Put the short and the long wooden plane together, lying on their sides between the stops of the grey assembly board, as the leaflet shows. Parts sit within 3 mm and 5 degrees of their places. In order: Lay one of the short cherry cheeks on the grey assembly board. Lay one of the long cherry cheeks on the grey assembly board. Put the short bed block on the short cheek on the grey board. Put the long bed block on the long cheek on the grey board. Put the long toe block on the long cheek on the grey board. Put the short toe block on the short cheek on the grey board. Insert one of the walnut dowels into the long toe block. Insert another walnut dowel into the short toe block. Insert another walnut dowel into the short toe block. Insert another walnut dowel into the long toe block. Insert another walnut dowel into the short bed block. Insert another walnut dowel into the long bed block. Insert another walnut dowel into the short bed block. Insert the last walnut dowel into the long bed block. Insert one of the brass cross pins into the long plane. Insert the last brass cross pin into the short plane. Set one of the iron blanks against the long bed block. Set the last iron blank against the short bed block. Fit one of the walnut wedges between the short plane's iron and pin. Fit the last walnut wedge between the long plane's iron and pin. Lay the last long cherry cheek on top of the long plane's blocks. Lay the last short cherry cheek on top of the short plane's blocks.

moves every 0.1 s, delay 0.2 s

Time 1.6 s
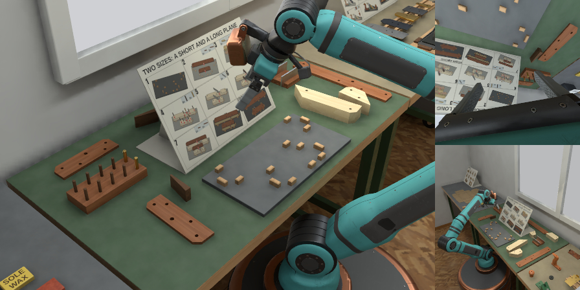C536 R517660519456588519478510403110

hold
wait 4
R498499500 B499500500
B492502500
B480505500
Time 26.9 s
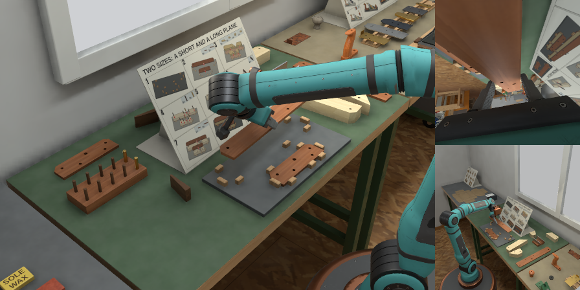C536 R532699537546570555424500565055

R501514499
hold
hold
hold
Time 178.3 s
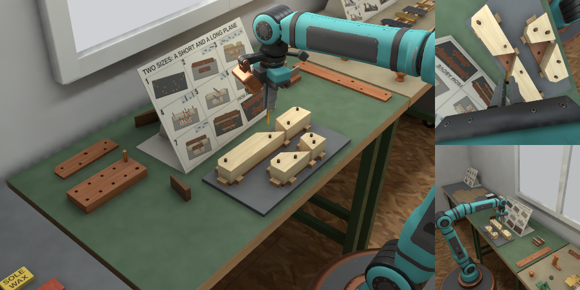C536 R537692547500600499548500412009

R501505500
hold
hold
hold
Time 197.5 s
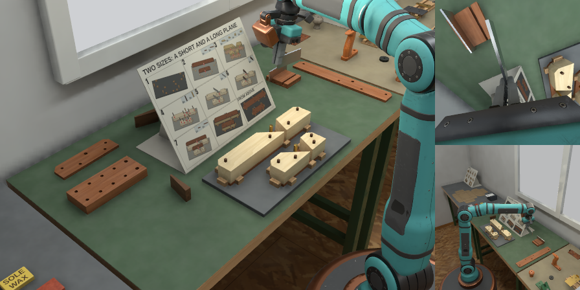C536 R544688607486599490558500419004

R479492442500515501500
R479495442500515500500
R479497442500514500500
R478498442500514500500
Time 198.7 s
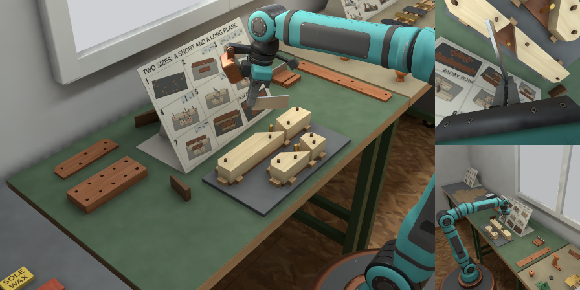C536 R521690547483599499508500400004

R498521492
R500512497
hold
hold
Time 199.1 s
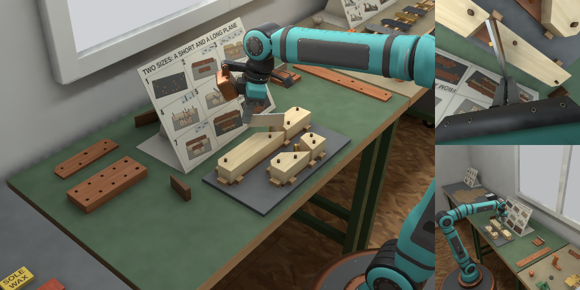C536 R520698542483598499506500400004

hold
R501503500
R501507500
R501512500
R501513499
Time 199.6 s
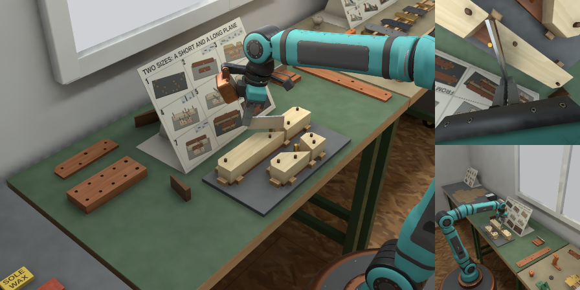C536 R520700543483598499506500400004

R501516499
R501517498
R501516498
R501513498
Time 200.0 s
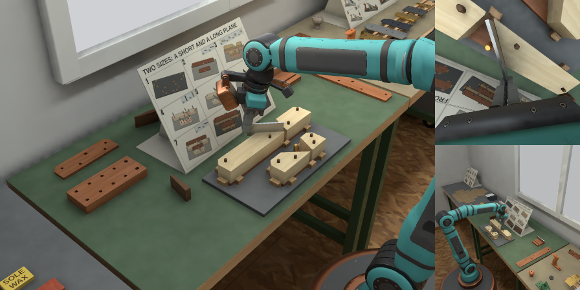C536 R520706542483598499506500400004

R501509499
R501506499
R501503499
R501501499
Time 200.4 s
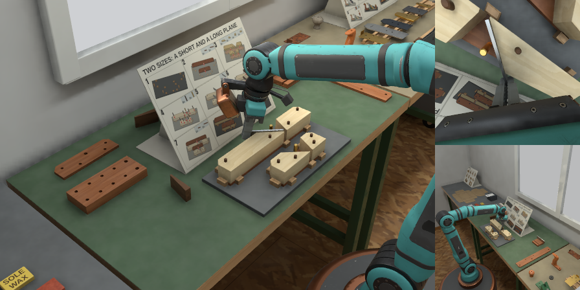C536 R520710542483598499506500400004

hold
hold
hold
R501499500500501500510
R501499500500501500509
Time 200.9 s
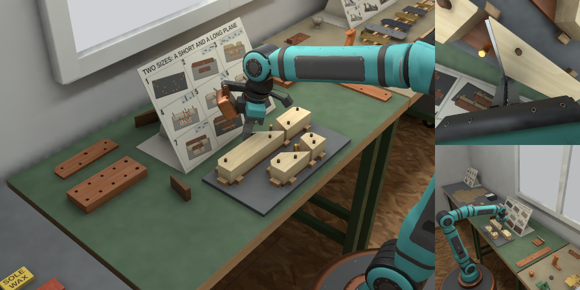C536 R520711542483598499506500400004

hold
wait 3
R501490499
R501479500
R504471504500499500500
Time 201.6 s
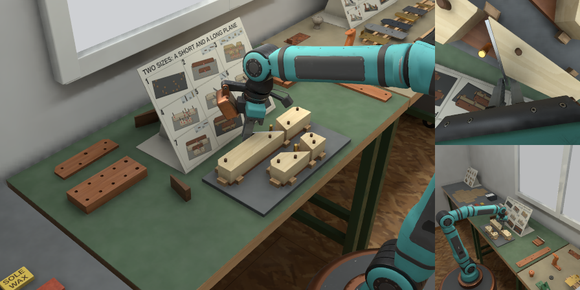C536 R520711542483598499506500400013

R508470511500497500500
R517475524500493500500
R526480536500488500500
R533486546500484500500
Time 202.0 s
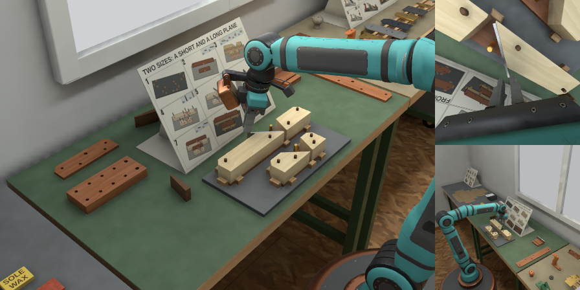C536 R521701545483598498508500400013

R535489550501481500509
R535491552501480500500
R535491553501479500500
R533492554500480499500
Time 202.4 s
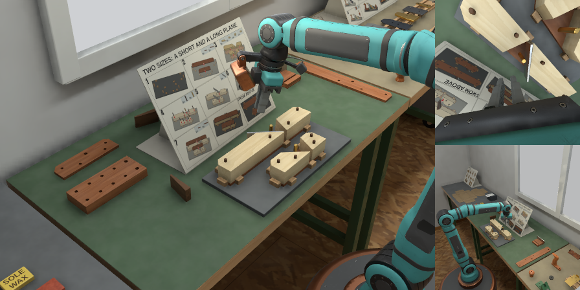C536 R533696561483598495528500404022

R531492556500480499500
R527494557500480499500
R524495559501479499500
R518498560501480499500
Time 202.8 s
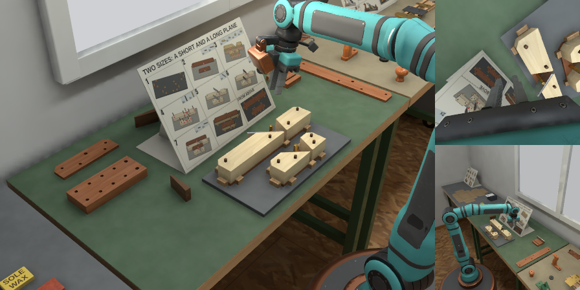C536 R544693582485598490552500415022

R513500561501482499500
R507502562501487500500
R502503562501492500500
R496504560
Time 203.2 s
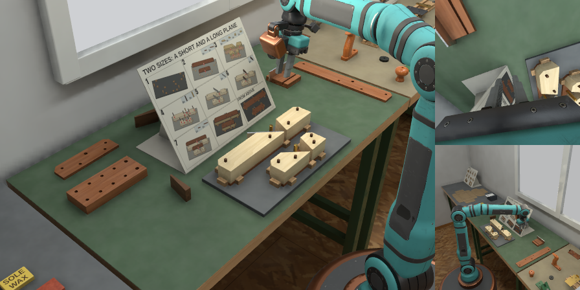C536 R551692604488598487572500430022

R490505557500499499500
R483509548
R480514537
R484518521
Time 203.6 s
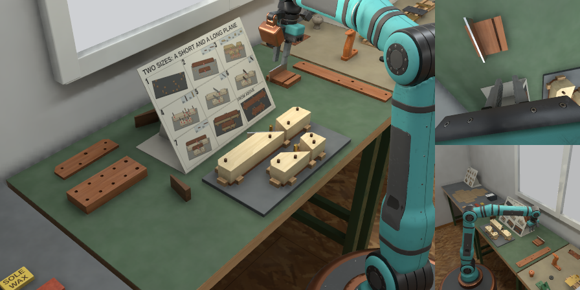C536 R548694627489598486575499434022

R492517510
R498511502
hold
hold
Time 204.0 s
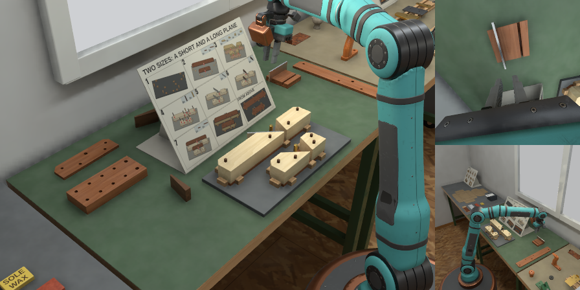C536 R543701635489598486575499434022

hold
R501504499
R501510499
R501517499
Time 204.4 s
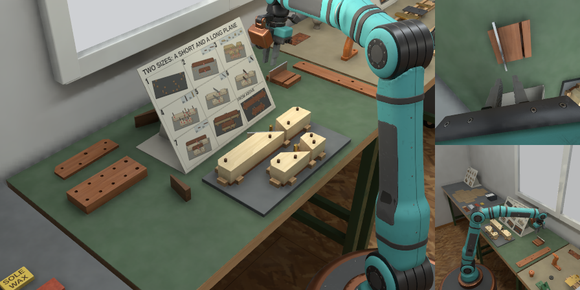C536 R543702635489598487575500434022

R501519499
R501520499
R501518499
R501514498
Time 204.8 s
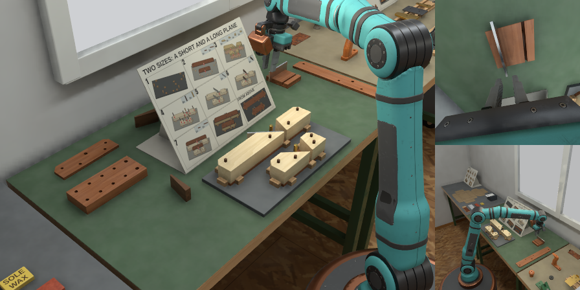C536 R543709635489598487575499434022

R501510498
R500505499
R500503499
hold
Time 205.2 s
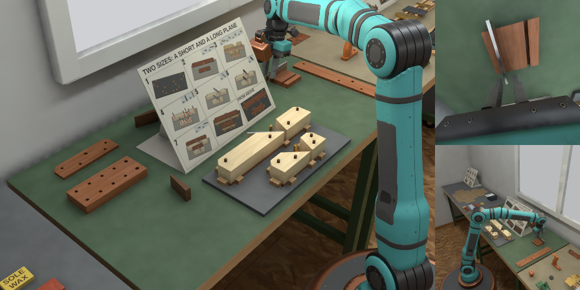C536 R543714635489598487575500434022

hold
hold
R501499499501500500478
hold
hold
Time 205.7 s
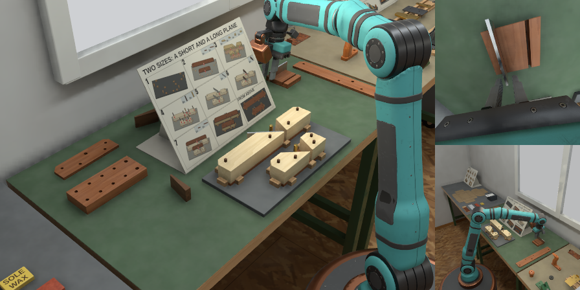C536 R543715635489598487575500434022

hold
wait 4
R501488499
R502478497
R509468490500503500500
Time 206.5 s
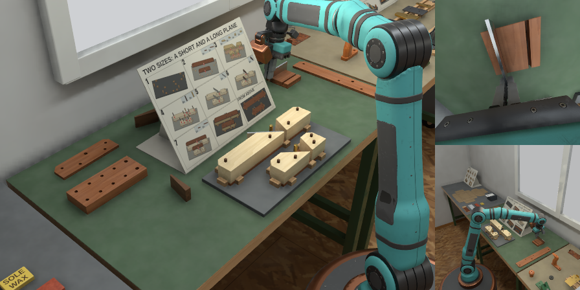C536 R543715635489599487575500434004

R517466480500506500500
R524467468500511500500
R526472458500515500500
R522477449500519500500
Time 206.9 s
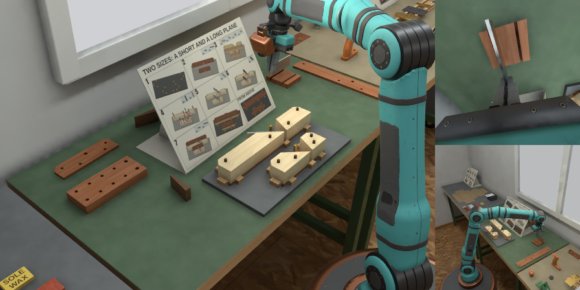C536 R547704631488598488571500430004

R515480443500520500500
R507483439500520499500
R501484438500520499500
R496486438500521500500
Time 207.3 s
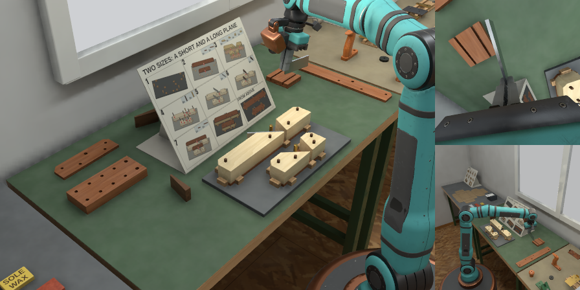C536 R554696612485598491552500415004

R494486437500521500500
R492488437500520500500
R491489437500519500500
R489492437500517500500
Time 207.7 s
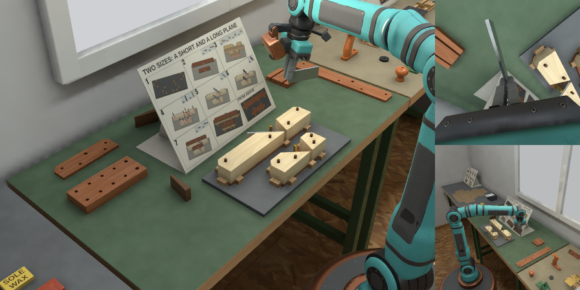C536 R552692589484599495528500404004

R488493437500513500500
R486495437500508500500
R485497437
R484500437
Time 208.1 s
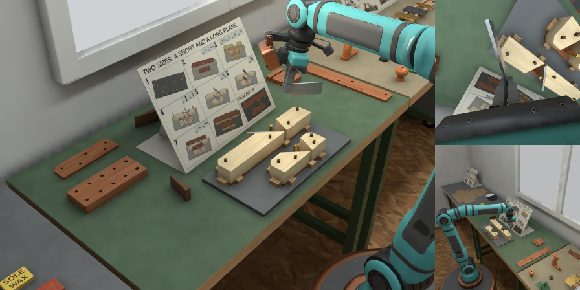C536 R548689566484599499507501400004

R482502438
R481504439
R480506440
R482509444
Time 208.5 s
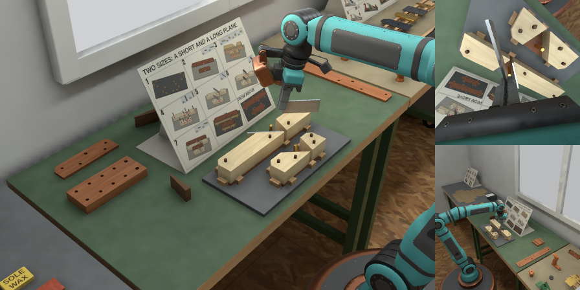C536 R542690542484599500505501400004

R484513451
R489516466
R494517482
R498511494
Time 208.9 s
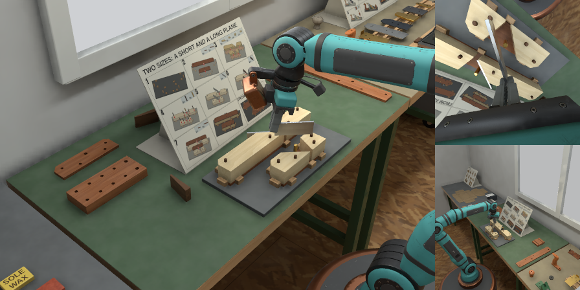C536 R535694523484599500505501400004

hold
hold
hold
hold
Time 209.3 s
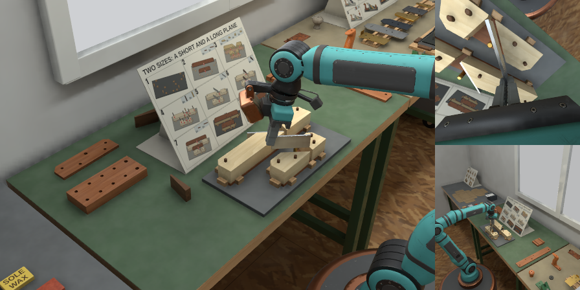C536 R534698520483599499506500400004

hold
R501499500
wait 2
R501503500
R502507501
R502511501
R502513500
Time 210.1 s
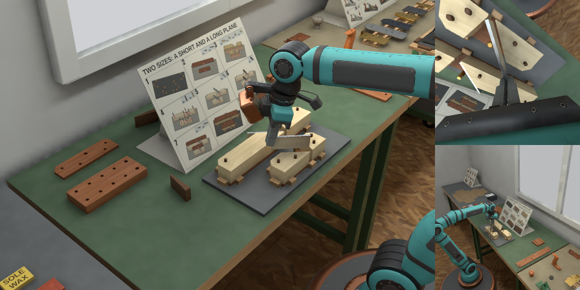C536 R534700520483599499506500400004

R501516499
R501517498
R501516498
R501513498
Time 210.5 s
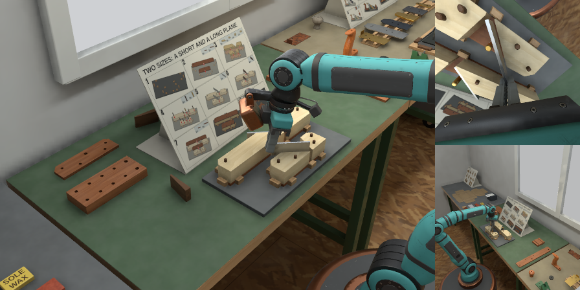C536 R534706520484599499506500400004

R501509499
R501506499
R501503499
R501502500
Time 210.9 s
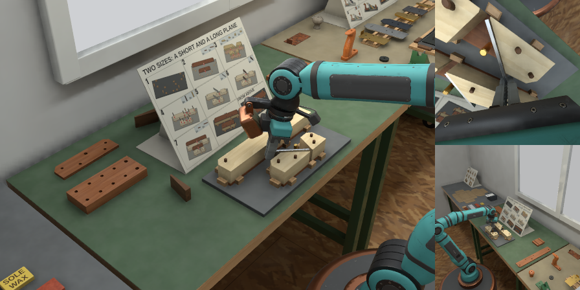C536 R534710520484599499506500400004

R501500500
hold
hold
R501499500500500501510
R501499500500500501509
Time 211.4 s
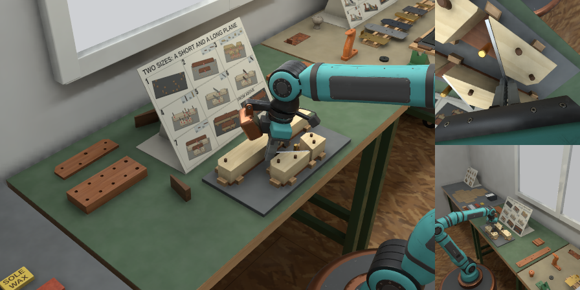C536 R534711519484599499506500400004

hold
hold
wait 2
R501490499
R501480499
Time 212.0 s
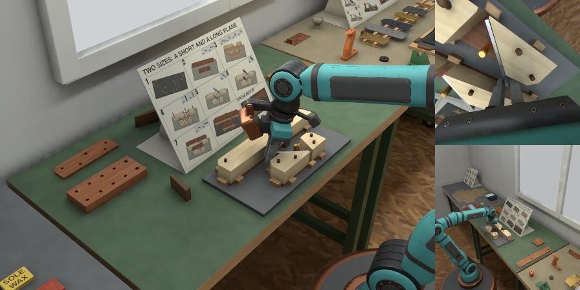C536 R534711520483598499506500400013

R498471498500501500500
R494470497500503499500
R485473492500507499500
R476479487499511499500
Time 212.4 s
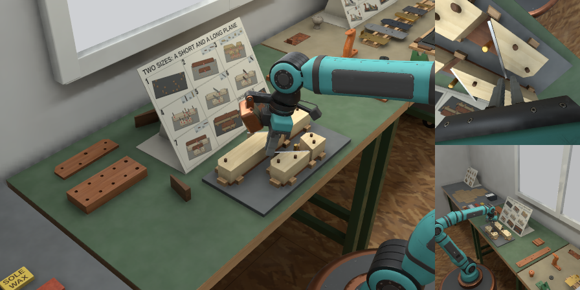C536 R533702519483599500505500400013

R466485482499515499500
R460491480499518498520
R457494478500521498500
R457496477500521498500
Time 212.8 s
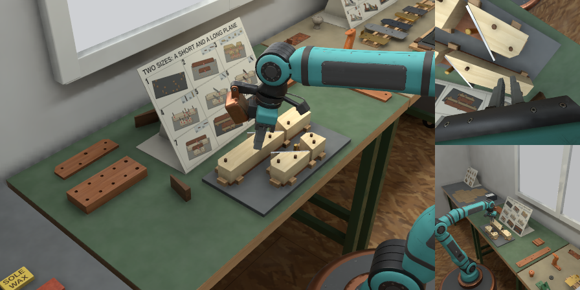C536 R522696513485599502487500401019

R457496477499521499500
R457496477499521499500
R457496477499521499500
R458497477499521499500
